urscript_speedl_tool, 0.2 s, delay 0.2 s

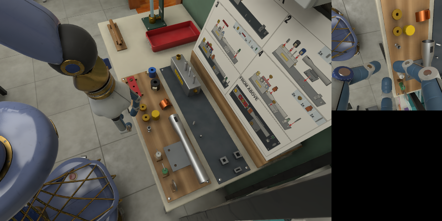R -94 460 241, 17 98 7, 94 -14 -30, 24, tips 0 -20 147, 17 10 147, -17 10 146. Base. Camera 593, 2 87 50, 100 -2 0

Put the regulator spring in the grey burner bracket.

speedl(in_tool([0.000, 0.000, 0.000, 0.00, 0.00, 0.00]), a=5)
rq_move(212)
set_thumb([0.000, 0.000, 0.000])
set_index([0.000, 0.000, 0.000])
set_middle([0.000, 0.000, 0.000])
set_base([0.126, -0.016, 0.00])
